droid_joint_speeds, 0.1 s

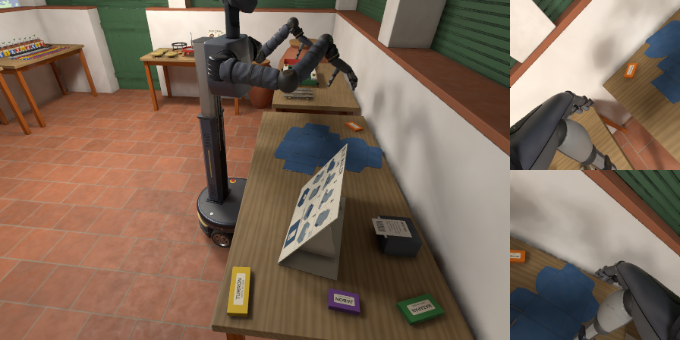R joints 85 10 -67 85 48 -97 63, 610 18 346, 0 0 -100, 100 0 0, 96, tips 15 -12 123, 21 106 124, 4 106 125, -13 107 122, -28 104 102. L joints -26 66 67 120 82 -97 8, 355 497 356, 0 0 -100, -100 0 0, 96, tips 15 12 123, 21 -106 124, 4 -106 125, -13 -107 122, -28 -104 102. Torso joints 748. Base. Camera 621 -1401 780, -25 78 -57, 95 31 0

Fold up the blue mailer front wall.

[0.01, -0.01, 0.00, -0.03, 0.00, 0.00, -0.01, 0.00, 0.000, 0.000, 0.000, 0.000, 0.000, 0.000, 0.000, 0.000, 0.000, 0.000, 0.000, 0.000, 0.000, 0.000, 0.000, 0.00, 0.00, 0.00, 0.00, 0.00, 0.00, 0.00, 0.00, 0.000, 0.000, 0.000, 0.000, 0.000, 0.000, 0.000, 0.000, 0.000, 0.000, 0.000, 0.000, 0.000, 0.000, 0.000, 0.000, 0.000, 0.000, -0.11]
